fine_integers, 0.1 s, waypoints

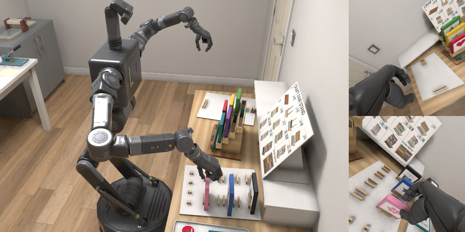R 490 -416 161, 0 0 -100, 100 7 0, 28, tips 15 26 124, 23 68 125, 6 69 125, -10 40 66, -21 39 60. L 369 430 360, 0 0 -100, -100 0 0, 28, tips 15 -25 124, 23 -68 125, 6 -68 125, -10 -40 66, -21 -39 59. Base. Camera 533 -1375 1128, -15 81 -57, 98 18 -1
49030,-41623,16080,21367,22970,28,2774,1477,2558,12422,2335,6806,12530,623,6858,12515,-982,4049,6589,-2102,3918,5982,36901,43014,35989,22183,-22238,23,2777,1476,-2533,12431,2318,-6816,12544,620,-6804,12541,-1009,-4042,6621,-2112,-3914,5943,0,0,0

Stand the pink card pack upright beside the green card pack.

49102,-41425,14577,21384,22963,57,2771,1484,2537,12424,2333,6802,12532,620,6883,12544,-990,4018,6512,-2159,3933,5931,36904,43071,35972,22133,-22308,8,2832,1476,-2486,12439,2321,-6819,12542,618,-6879,12542,-1021,-4053,6547,-2074,-3918,5961,-14,67,2
